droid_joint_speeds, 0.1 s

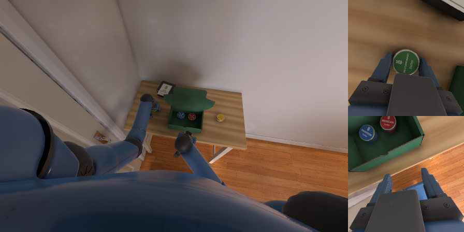R joints -48 -9 113 -26 -89 59, 388 -20 113, 49 -12 -86, -24 -97 0, 67. L joints 5 17 68 2 -65 -5, 606 259 18, 34 0 -94, 1 -100 0, 61. Torso joints 817. Base. Camera 95 12 875, 48 9 -87, 19 -98 0

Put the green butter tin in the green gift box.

[0.01, 0.00, -0.01, 0.00, 0.00, -0.01, 0.28, 0.00, 0.02, -0.05, 0.00, 0.03, 0.00, 0.47, 0.000, 0.000, 0.000, 0.00]
